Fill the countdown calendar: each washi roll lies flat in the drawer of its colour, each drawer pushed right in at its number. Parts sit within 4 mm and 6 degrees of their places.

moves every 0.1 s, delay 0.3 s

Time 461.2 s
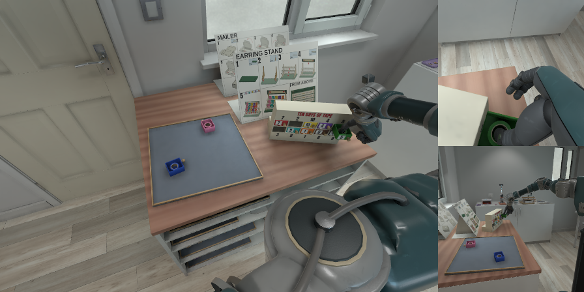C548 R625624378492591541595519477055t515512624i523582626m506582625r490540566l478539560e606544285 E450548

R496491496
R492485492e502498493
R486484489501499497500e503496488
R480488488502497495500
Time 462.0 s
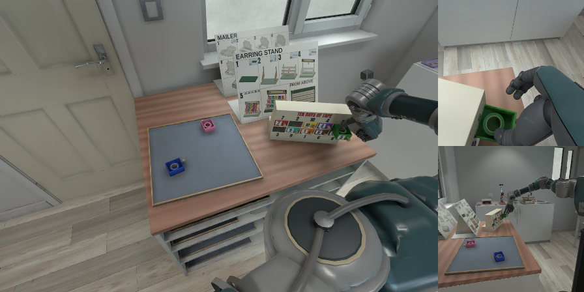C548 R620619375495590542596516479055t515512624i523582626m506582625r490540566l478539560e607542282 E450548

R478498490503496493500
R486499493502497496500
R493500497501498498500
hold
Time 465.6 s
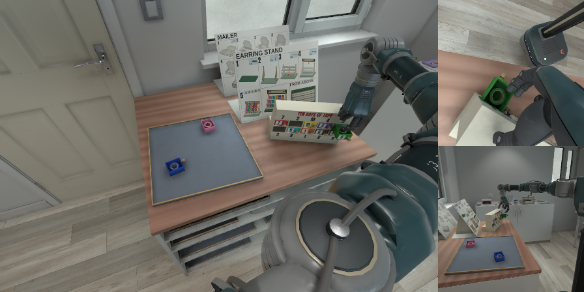C548 R614608383505588547491548412065t515507624i523587626m506587625r490540566l478539560e599552302 E450548

R499505497
R499506494
R498505491
R498505489
R498505489501500500500
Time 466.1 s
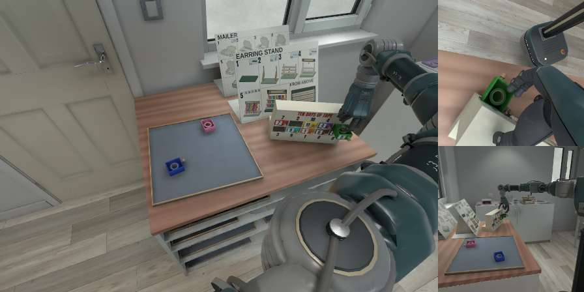C548 R614609383505588547492548412065t515507624i523587626m506587625r490540566l478539560e599552302 E450548

R499507490503500499500t501504500
R499509491505500499500t501507501e507507486
R499511491507500499500t501510501
R499513492509500499500t500514501
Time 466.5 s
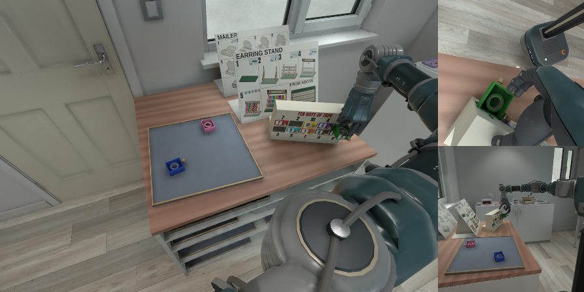C548 R614612379505587548492549413071t514501624i523587626m506587625r490540566l478539560e602552298 E450548

R500512494508500499500t500518501
R500510495505500499500t500522500
R500508498502500500500t500525500
R500506501500500500500t500527500
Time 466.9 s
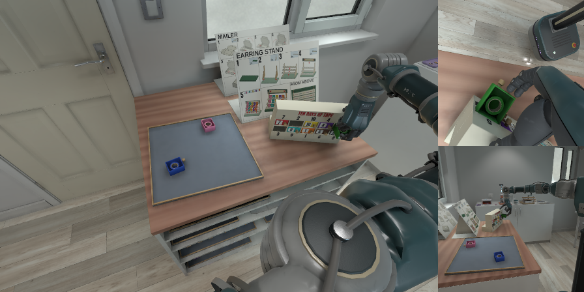C548 R613614378506581559493559420078t516494623i523587626m506587625r490540566l478539560e606554289 E450548

R501506503500500500500t500528499
R501505503501500500500t500530498
R501505502501500499500t500532497i501497500m501497500
R501505501502500499500t500532497i501496500
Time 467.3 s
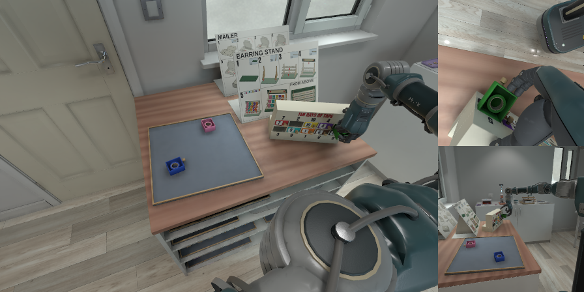C548 R614614378506575565493566425079t515495624i523589625m506588625r490540566l478539560e607555286 E450548

R501506501502500499500t500531496i501495500
R501506501502500499500t500530496m500496500
R501506502502500499500t500529496i500495500
R501506502503500499500
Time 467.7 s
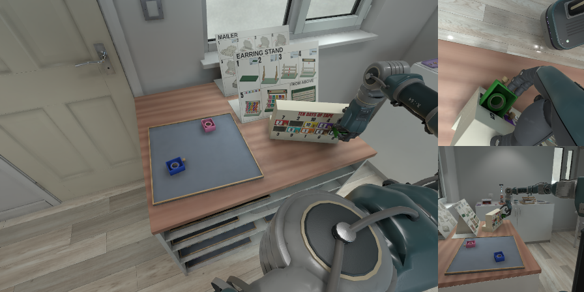C548 R614614380507572569493569428073t516502624i524589625m506589625r490540566l478539560e608555285 E450548

R501506501503500499500t499528496
R501505501503500499500i501496501
R501505501503500499500t500527497m501497501e500507498
R500504501503500499500t500526497
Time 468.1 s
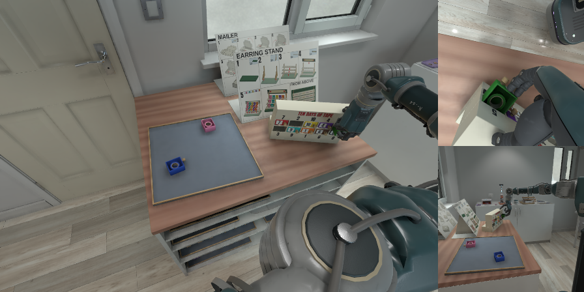C548 R614613382507568573494573432067t516506624i524587625m506587625r490540566l478539560e608556283 E450548

R500504500
Rt500524498i500498500m500498500
Rt500523498
Ri500499500
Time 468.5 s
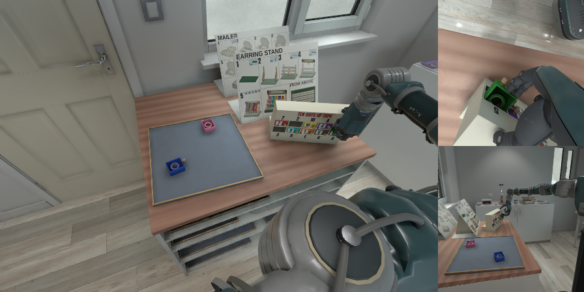C548 R614614383507564577494577437063t515508624i524586626m507586626r490540566l478539560e608559281 E450548

Rt500522498m500499500
Ri500499500
R500504499498500500500t500521499i500501500
R500502498496500500500
R499499498494500500500t501520499m500500499
